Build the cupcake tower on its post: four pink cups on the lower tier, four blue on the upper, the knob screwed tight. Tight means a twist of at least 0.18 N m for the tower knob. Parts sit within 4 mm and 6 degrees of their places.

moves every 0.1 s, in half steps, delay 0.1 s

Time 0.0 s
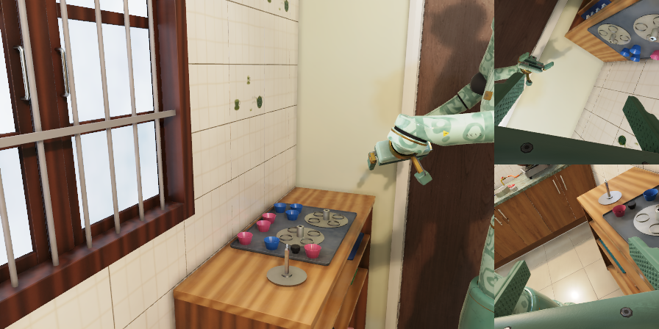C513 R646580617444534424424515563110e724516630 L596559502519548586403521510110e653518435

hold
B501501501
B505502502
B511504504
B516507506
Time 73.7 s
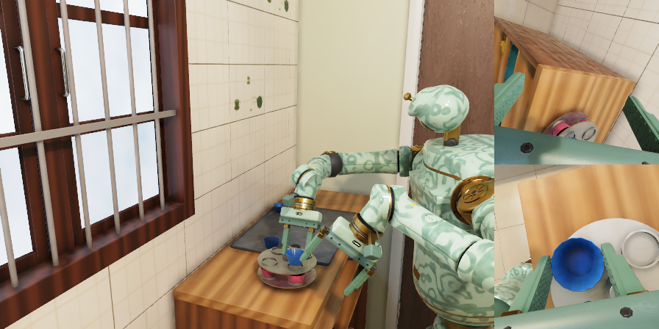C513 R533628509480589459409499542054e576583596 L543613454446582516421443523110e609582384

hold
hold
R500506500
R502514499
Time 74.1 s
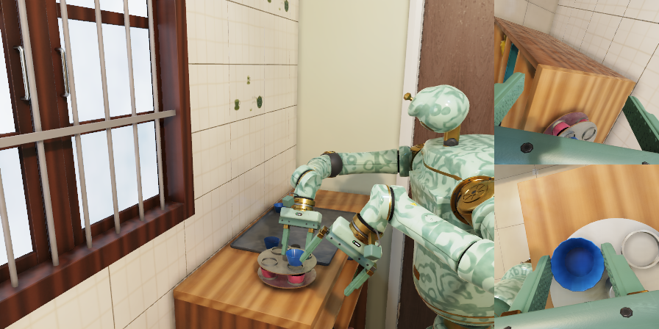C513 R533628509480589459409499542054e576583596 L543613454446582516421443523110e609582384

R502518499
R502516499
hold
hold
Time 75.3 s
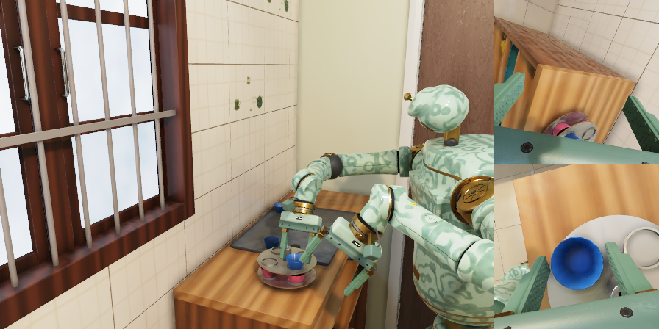C513 R534629510479589460411499545063e576583597 L543613454446582516421443523110e609582384

R510436546499528503500
R514448572501534502500
R518470592500536500500
R517490605500536500500
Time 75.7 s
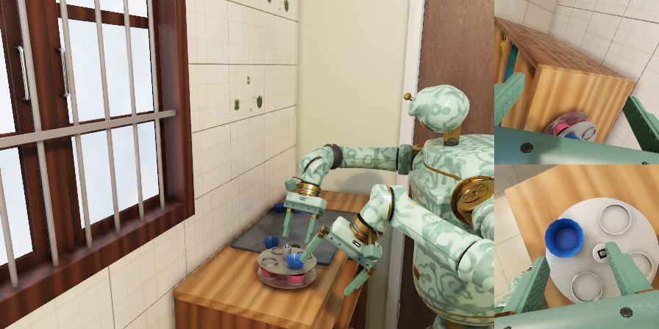C513 R536618523469588465424499565063e580577610 L543613454446582516421443523110e610582384

R518504612500534500503
R518512613500534500500
R520516613500534500500
R521516615500534500500
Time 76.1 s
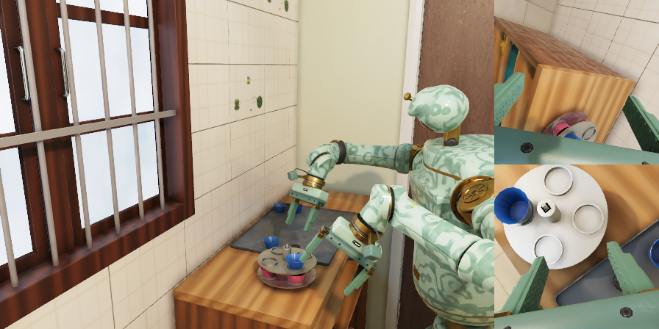C513 R540620547461588473442499582066e591578627 L543613454446582516421443523110e610582384

R521514615500532500500
R519514615501532502500
R518514613501534502500
R520514613500534500500
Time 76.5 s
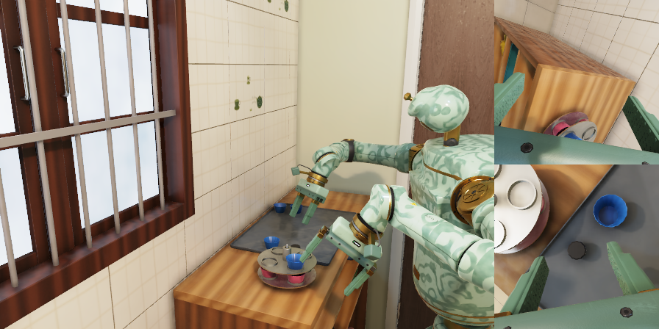C513 R544623571454587483463499593066e606580642 L543613454446582516421443523110e610582384

R520512613500532500500
R520514613500532500500
R520514613502534499503
R520514613502534499500
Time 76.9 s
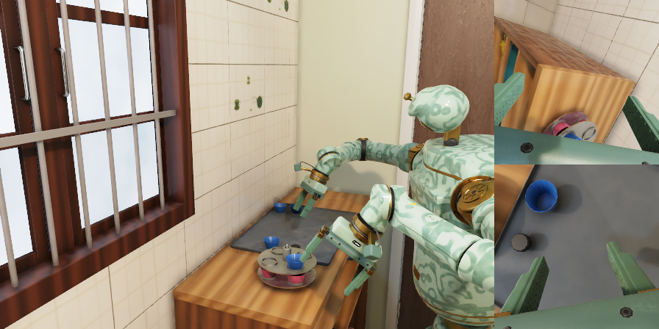C513 R548626595451587494487499599069e624581651 L543613454446582516421443523110e610582384

R520514613501534502500
R520512613501532502500
R522512612501532502500
R522512612501534502500
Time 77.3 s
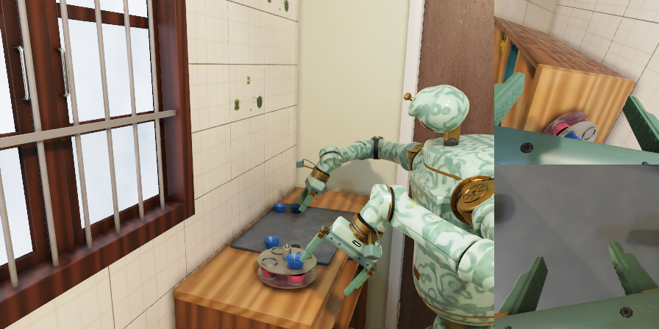C513 R552629619450587506510499599069e640580655 L543613454446582516421443523110e610582384

R522514612500534500500
R521512615500534500500
R520512613501532502500
R521512604501530502500
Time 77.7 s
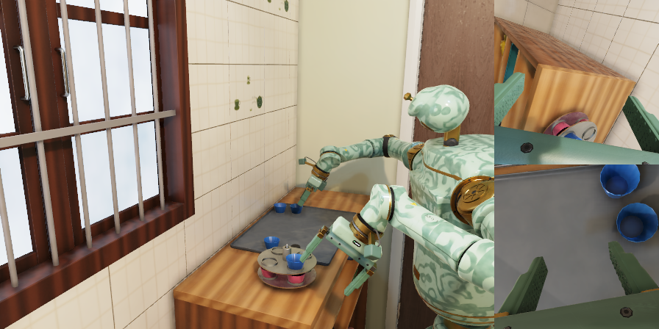C513 R557632643453586517534500594069e651579656 L543613454446582516421443523110e609582384

R518512592501528502500
R510516567501522502500
R500522541500518500500
R495518519500510500500
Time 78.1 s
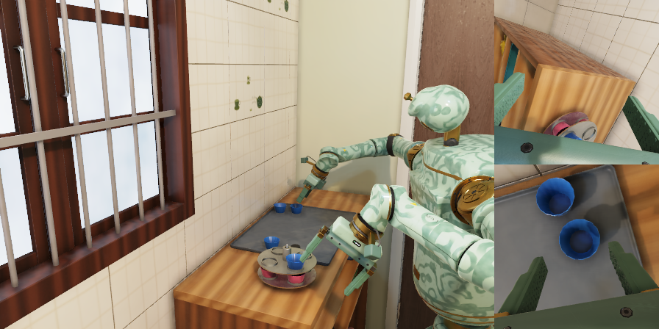C513 R559635657456586525549500587069e654578656 L543613454446582516421443523110e609582384

hold
hold
hold
hold
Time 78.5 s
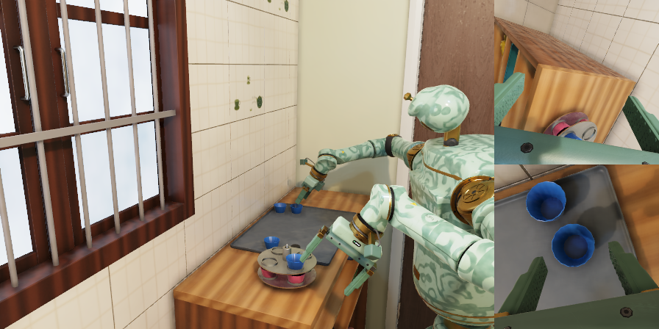C513 R559636658456586526551500586069e653579656 L543613454446582516421443523110e609582384

hold
R499498498
hold
hold
R492510501
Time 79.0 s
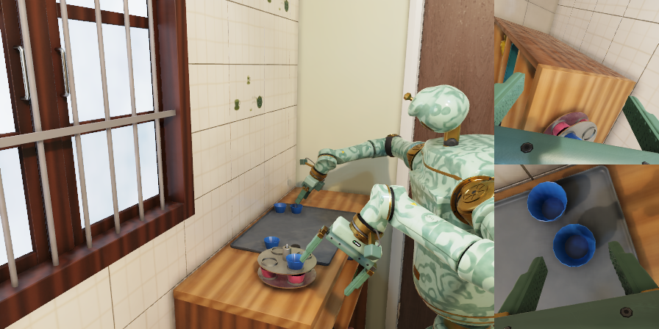C513 R558636658456586526551500586069e653579656 L543613454446582516421443523110e609582384

R483520505502502499497
R480528508
R480532510500500500497
R484528509
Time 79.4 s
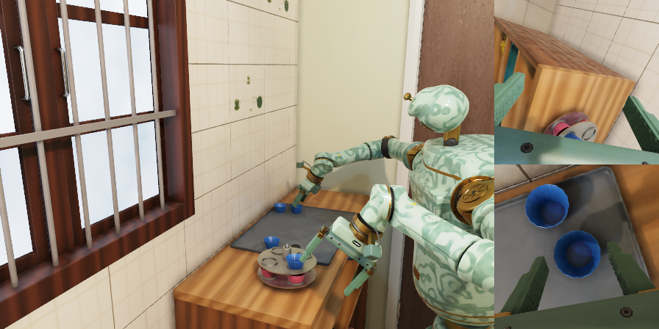C513 R554642660456586526551500586063e649581656 L543613454446582516421443523110e609582384

R490522506501500502497
R495510504
hold
R500498500
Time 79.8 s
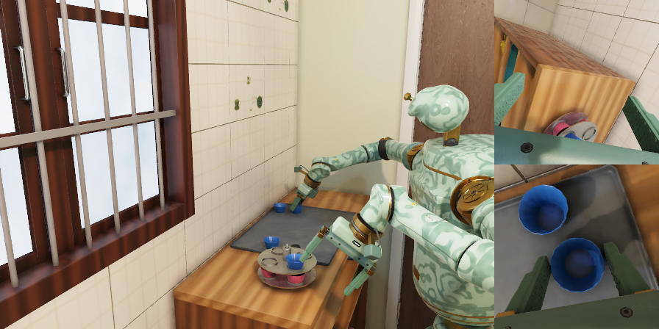C513 R553645661456586526551500586060e647582656 L543613454446582516421443523110e609582384

R500500500500500500497
hold
R502498499500500500497
hold
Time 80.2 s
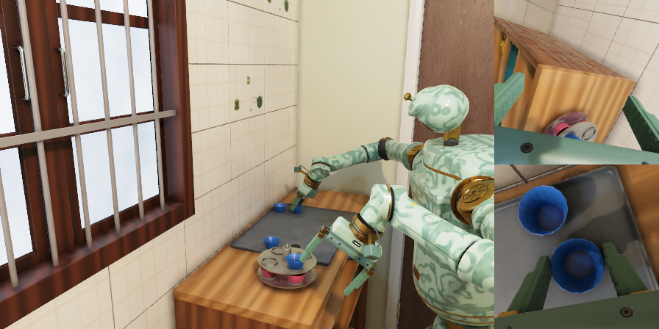C513 R553645661456586526551500586054e647582656 L543613454446582516421443523110e609582384

R500498500500500500497
hold
hold
hold
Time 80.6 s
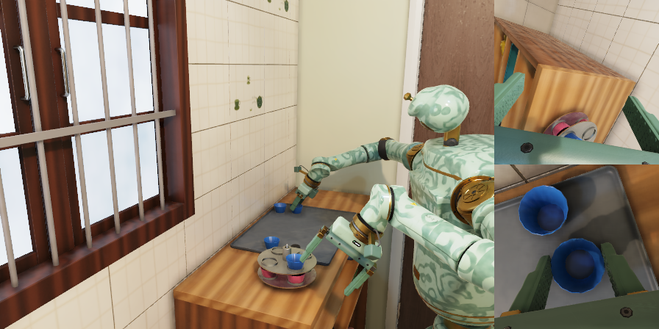C513 R553645661456586526551500586054e647582656 L543613454446582516421443523110e609582384

R500478496500496500500
R498458490500490500500
R492448471500486500500
R485448448500482500500
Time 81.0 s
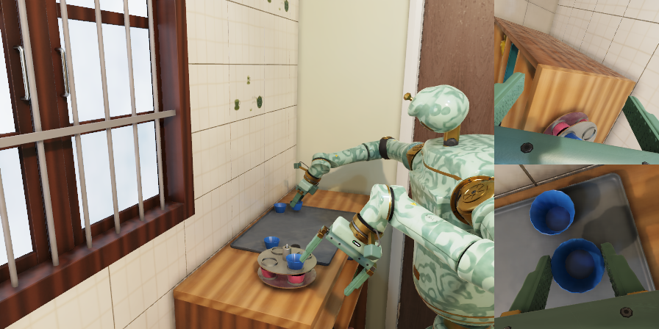C513 R551636656454586523544500590054e648581656 L543613454446582516421443523110e609582384

R477462418500480500500
R472478399500478500500
R470488389500478500500
R472490388500480500500
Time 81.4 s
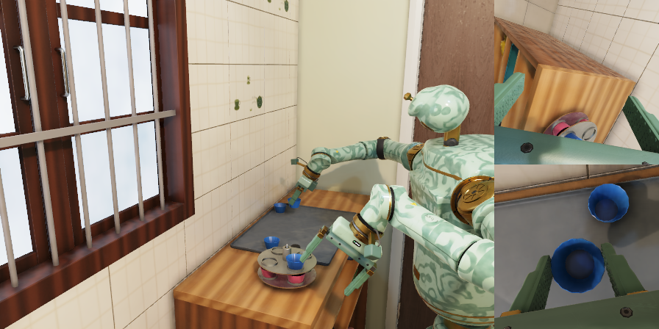C513 R546632638451586517532499595054e641582655 L543613454446582516421443523110e609582384

R472490388500480500500e436506487
R470488389500480500500
R470488391500480500500
R472490388499478498500
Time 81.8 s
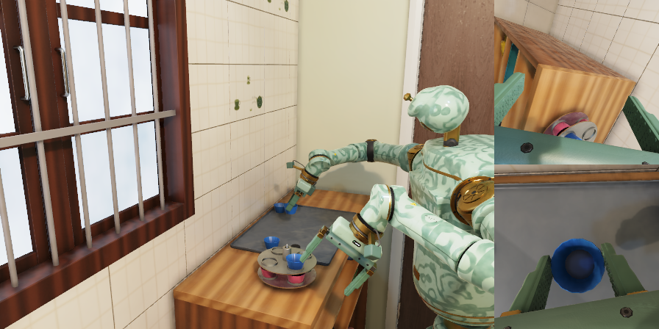C513 R540630615449586510518499598054e626583652 L543613454446582516421443523110e609582384

R472490390499478498500
R472490388498480501500
R472488388498480501500
R472490390500478500500
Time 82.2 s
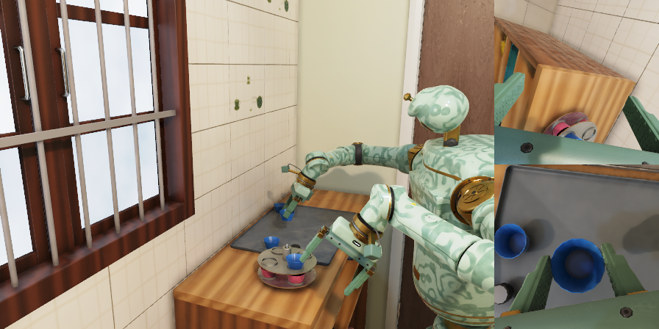C513 R534628591449586502503500600054e610585644 L543613454446582516421443523110e609582384

R472490390500478500500e426494446
R470488391500480500500
R472488390498480501500
R472488388498478501500
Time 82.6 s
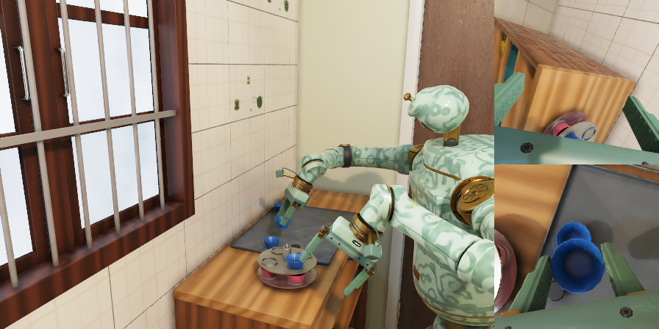C513 R527626568450586494488499599054e595584632 L543613454446582516421443523110e609582384

R472490388501478502500
R472488390501480502500
R472488390498480501500
R472488390498478501500
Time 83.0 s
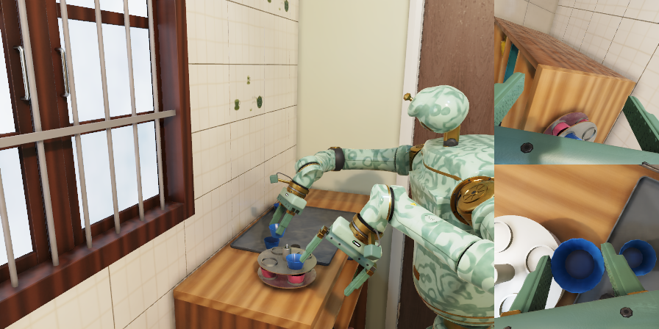C513 R521624545451586487473499596054e583583615 L543613454446582516421443523110e609582384

R473490392500478500500
R475490396501480502500
R479500411499482503500
R483514433498484501500
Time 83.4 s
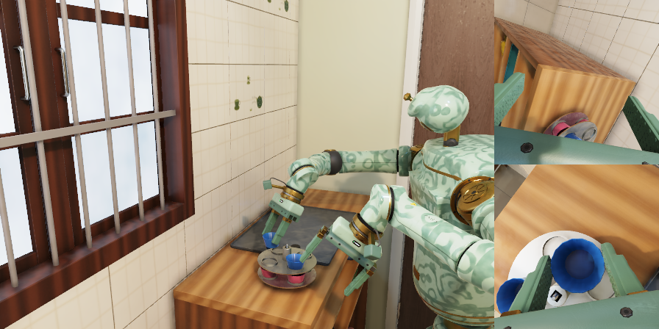C513 R516623523453586480459499591054e576582598 L543613454446582516421443523110e609582384

R490528461498486501500
R496532484498490501500
R501522497
R501508502
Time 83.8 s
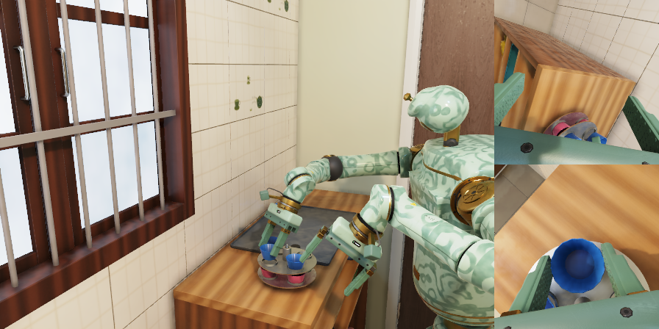C513 R514628518455586476452500588054e575586593 L543613454446582516421443523110e609582384

hold
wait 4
R503498501
hold
hold
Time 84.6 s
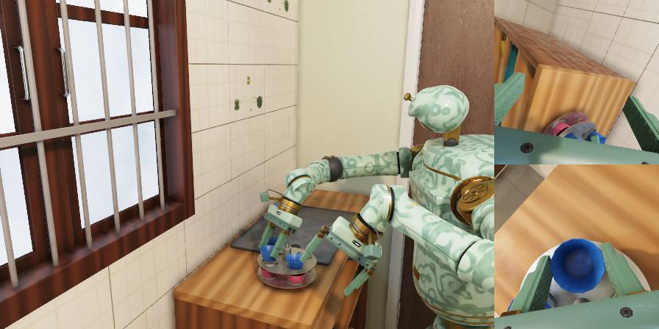C513 R515629518455586476452500588054e575586594 L543613454446582516421443523110e609582384

hold
R500506500
R500512500
R500514500
R500512500
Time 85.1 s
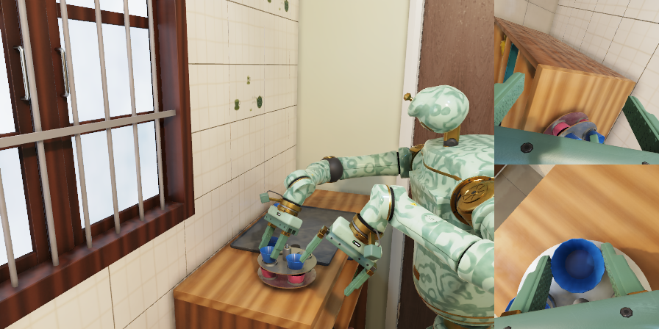C513 R514630518455586476453500588054e575588594 L543613454446582516421443523110e609582384

hold
R502502499
hold
hold
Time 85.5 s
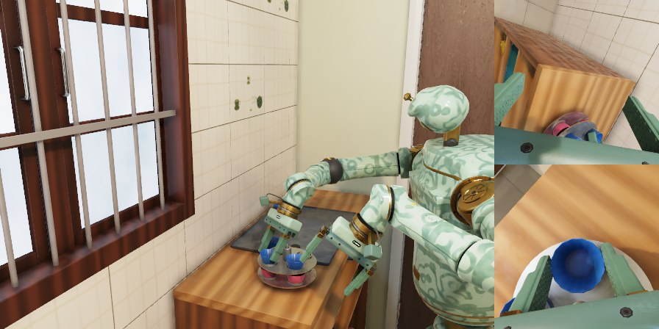C513 R514632518455586476453500588054e575588594 L543613454446582516421443523110e609582384

hold
R502500499500498500509
hold
R500498500500500500500
hold
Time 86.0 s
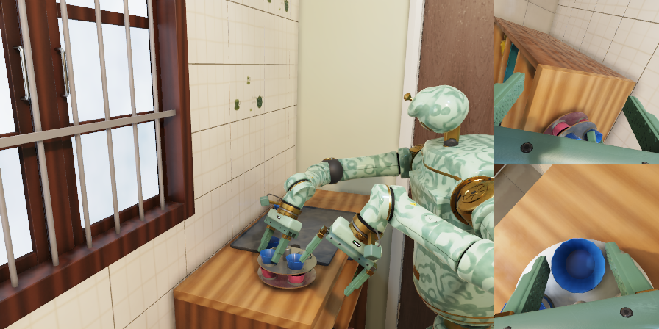C513 R514632518455586476452500588063e575588594 L543613454446582516421443523110e609582384

R503496501
R506482504500502500500
R511464511500506500500
R517448525500508500500
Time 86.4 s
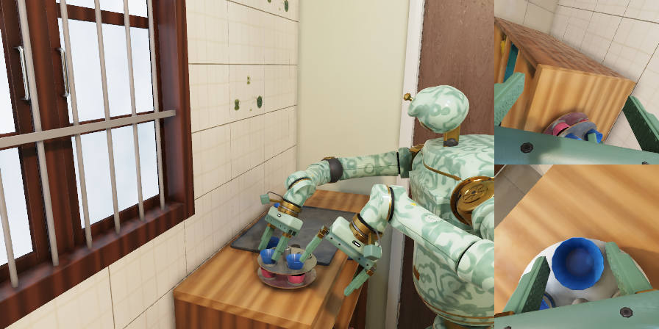C513 R515628519455586476454500589063e575586595 L543613454446582516421443523110e609582384

R524444542500510500503
R525462567500512500500
R522488586502514499500
R521510597502514499500
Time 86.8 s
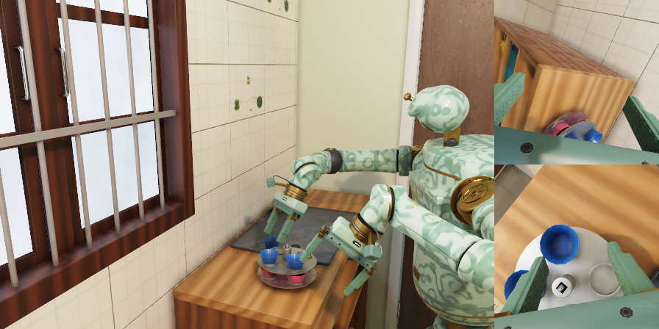C513 R520620531453586480461500592066e578581606 L543613454446582516421443523110e609582384

R520524602499512498500
R519530605499510498500
R518530603502512499503
R518528601502512499500
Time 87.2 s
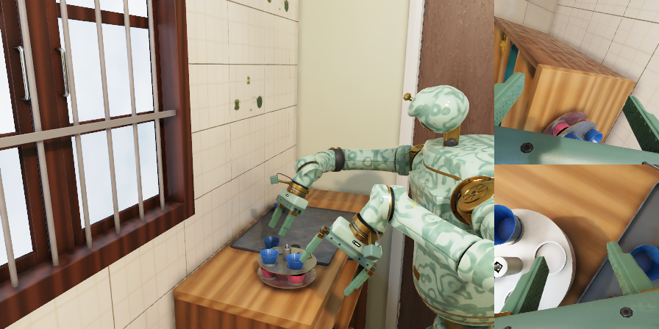C513 R524626553451586485469500595069e588585623 L543613454446582516421443523110e609582384

R517528599500512500500
R515526589500510500500
R512526571500508500500
R502524542500506500500
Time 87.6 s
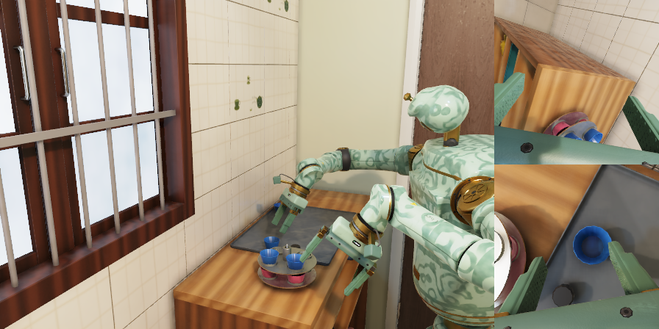C513 R527632573450586488477500597069e599588635 L543613454446582516421443523110e609582384

R492524518502506499500
R492516506
R498506501
hold
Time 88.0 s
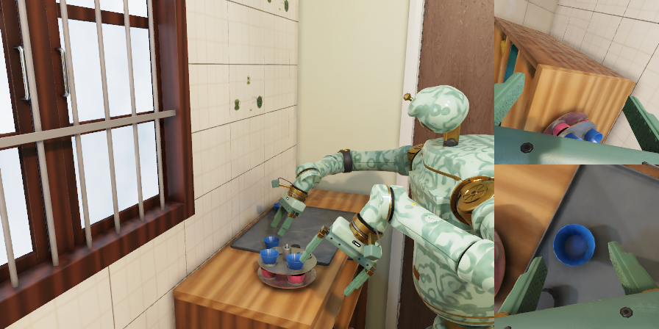C513 R526635574450586490479499598069e599589635 L543613454446582516421443523110e609582384

hold
R494510496498500501500
R485520491497500499497
R479530491
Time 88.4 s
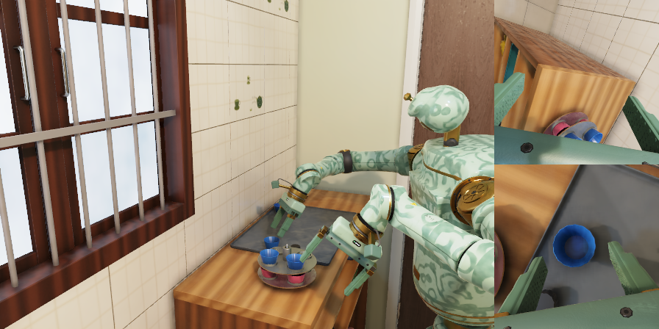C513 R524637573450586489479500598066e599591634 L543613454446582516421443523110e609582384

R477534492500500500497
R482532492
R487522495501500502497
R495512498
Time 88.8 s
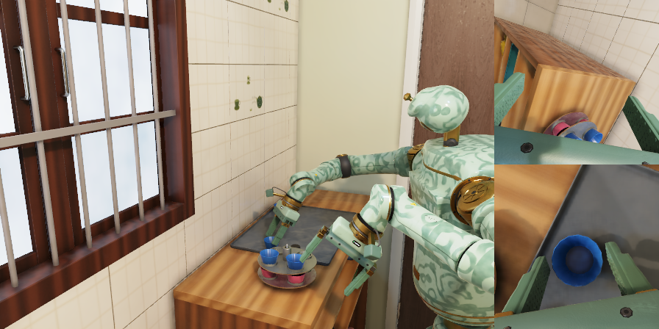C513 R520644572450586489479500598060e596594631 L543613454446582516421443523110e609582384

hold
hold
R501498502500500500497
hold
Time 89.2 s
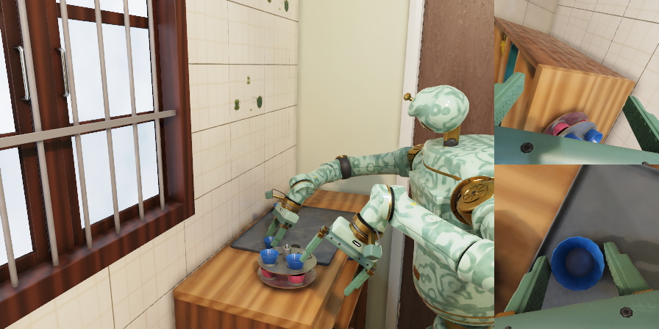C513 R520644572450586489479500598057e596594631 L543613454446582516421443523110e609582384

R500498500500500500497
hold
R500498500500500500497
hold
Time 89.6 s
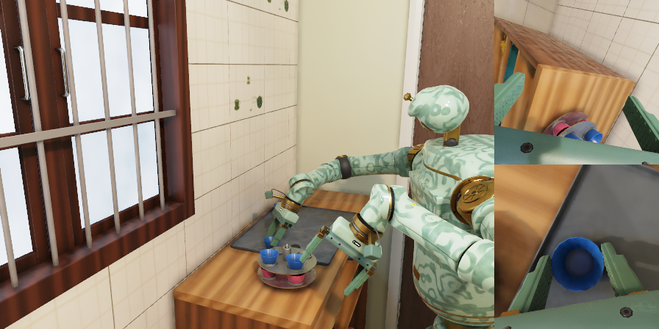C513 R520644572450586489479500598053e596594631 L543613454446582516421443523110e609582384

hold
hold
R501484497500494500500
R501466493500484500500
R503448481500474500500
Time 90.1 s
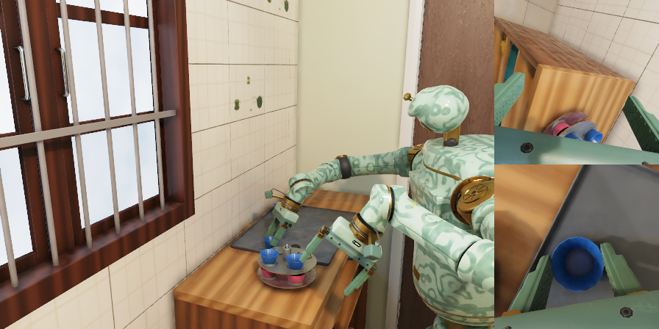C513 R520641571451586487474500597053e596593631 L543613454446582516421443523110e609582384

R504442468500468500500
R506446446500464500500
R507454428500462500500
R509460416500460500500
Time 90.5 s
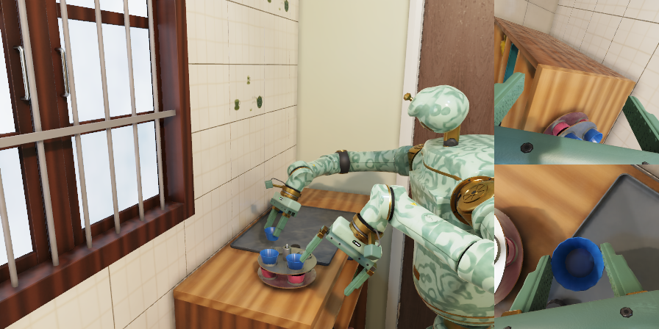C513 R521631563455586477454499589053e593588629 L543613454446582516421443523110e609582384

R509464412499460498500
R509464412497460499500
R508470415498462501500
R509488432499464503500
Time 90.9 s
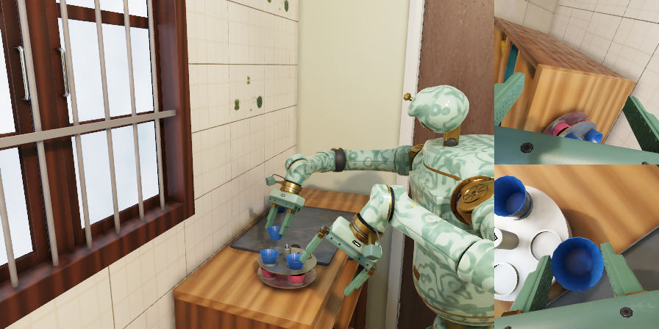C513 R522624545464586464430500571053e585584620 L543613454446582516421443523110e609582384

R508508451500468500500
R505522474500476500500
R503524490500484500500
R504516498498492501500
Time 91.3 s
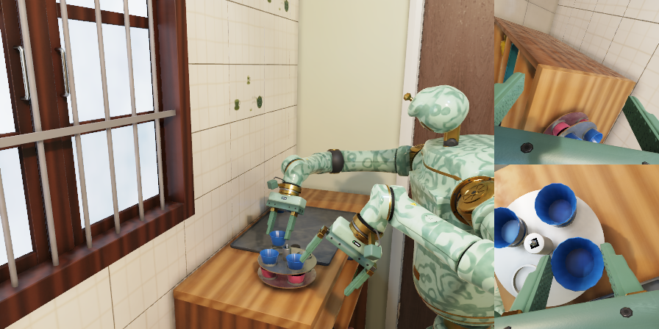C513 R524626535472586458417500555053e583586615 L543613454446582516421443523110e609582384

hold
R500500500500500500500
hold
hold
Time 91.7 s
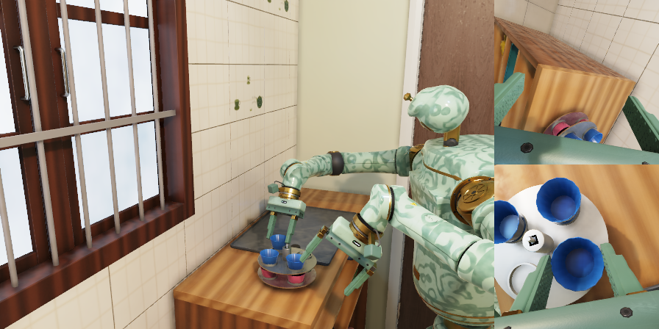C513 R524628535473586457415500553053e583587615 L543613454446582516421443523110e609582384

R503506501
R504514500
R503518501
R500516500
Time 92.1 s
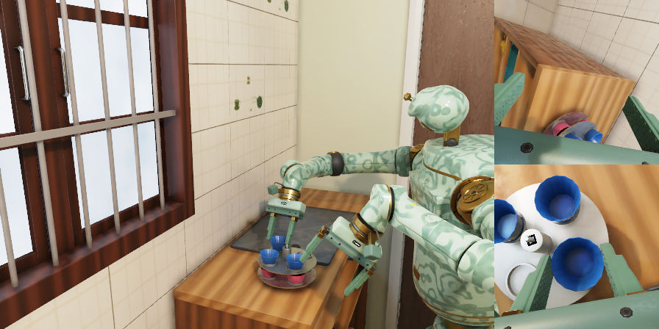C513 R524630535473586457416500553053e584588615 L543613454446582516421443523110e609582384

R500508500
hold
hold
hold
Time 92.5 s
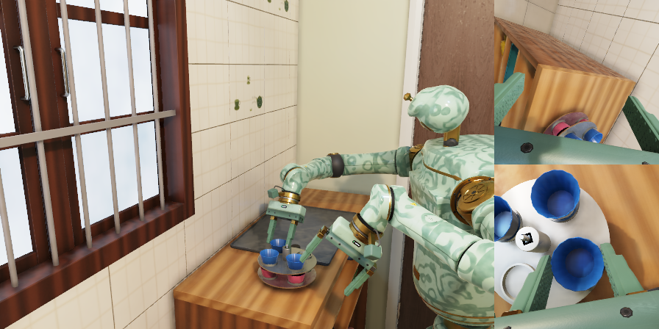C513 R524631535473586457416500554053e584589615 L543613454446582516421443523110e609582384

R501500502500500500510
hold
hold
hold
R503490503500502500500
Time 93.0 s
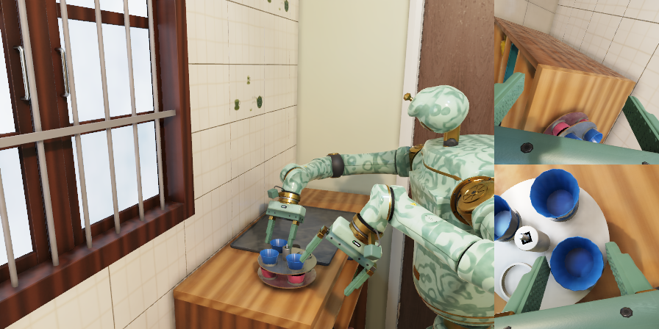C513 R524631535473586457416500554063e584589616 L543613454446582516421443523110e609582384

R507474512500508500500
R510460530500518500500
R514454550500528500500
R516464576500532500500
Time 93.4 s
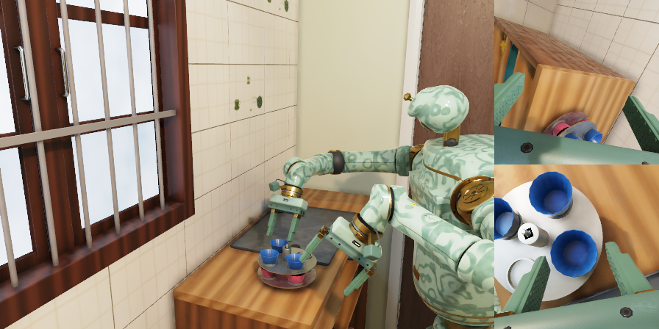C513 R526623543466586462425500566063e586585621 L543613454446582516421443523110e609582384

R515484595500534500500
R514502607500536500503
R513508609500536500500
R515510611500534500500
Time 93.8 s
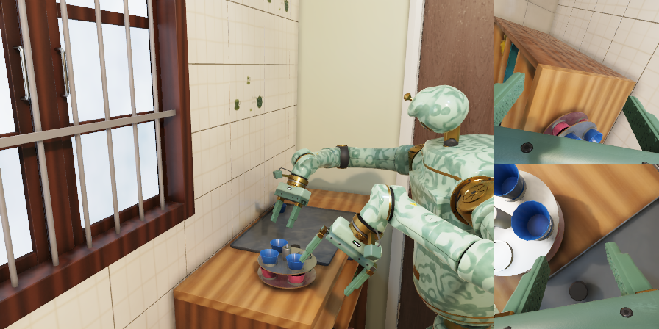C513 R528623563458586470442500581066e598584634 L543613454446582516421443523110e609582384

R515510611502534499500
R515510611502534499500
R515510611500534500500
R515510611500534500500
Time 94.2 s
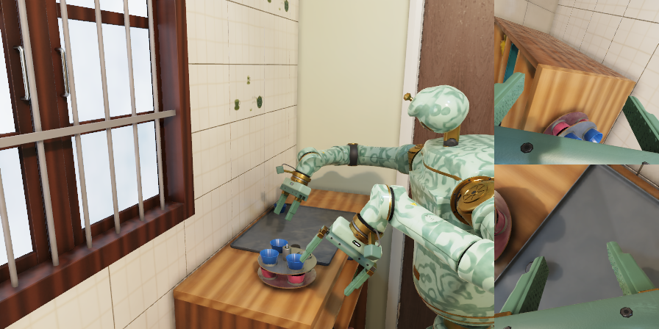C513 R532625586452586481463500593066e612585645 L543613454446582516421443523110e609582384

R515510611500536500500
R515510611500536500500
R516510612502534499500
R516510612502534499503
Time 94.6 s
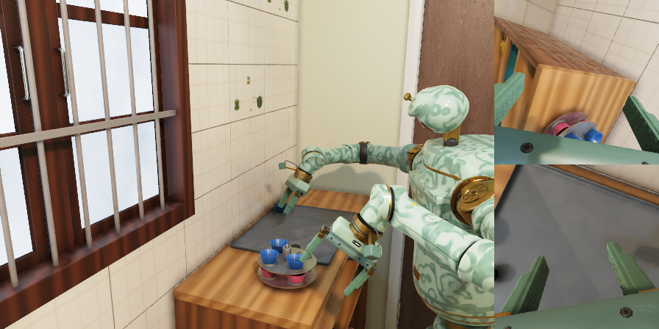C513 R535628610449586494488500599066e625584651 L543613454446582516421443523110e609582384

R516510612500536500500
R518510612500536500500
R516508612500534500500
R517510610502534499500
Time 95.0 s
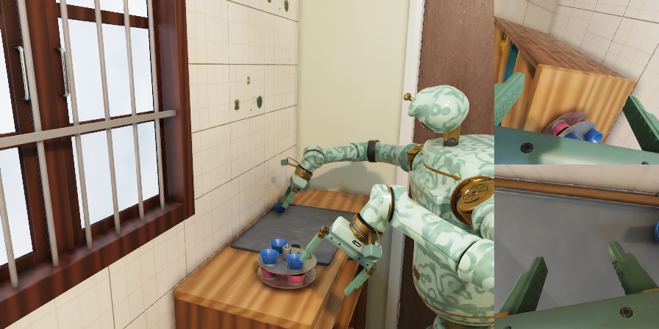C513 R538630634449586506514501599069e635583654 L543613454446582516421443523110e609582384

R517510610502536499500
R517510603500534500500
R514508592501528502500e514492503
R506512567503522501500e507494501
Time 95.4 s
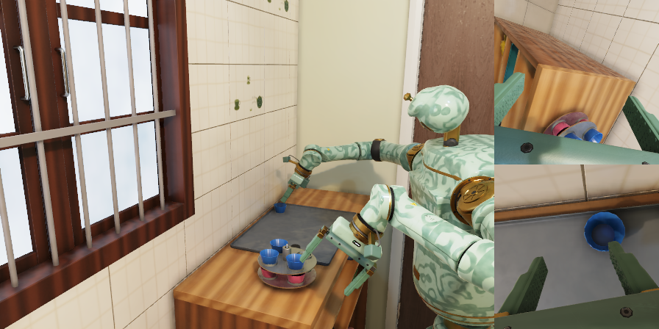C513 R542632655452586518536501593069e640582655 L543613454446582516421443523110e609582384

R497518540502518499500
R495518519500512500500
hold
hold
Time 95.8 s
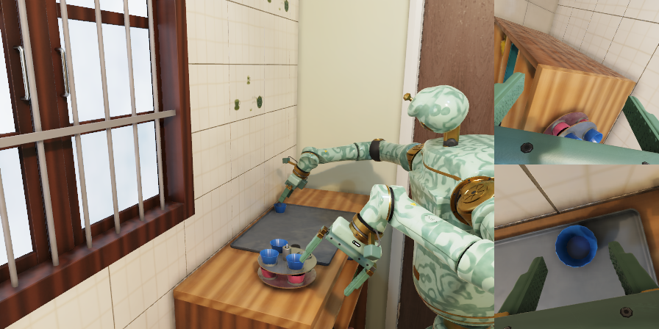C513 R541635661454586523545500589069e638583655 L543613454446582516421443523110e609582384

hold
R499500498
R496506500
R490516502502502499500
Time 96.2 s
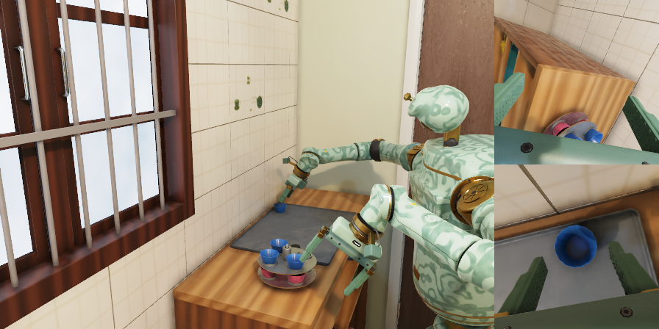C513 R540636661454586523545500589069e638583655 L543613454446582516421443523110e609582384

R485526506502502499497
R480534508
R481532508500500500497
R485526506
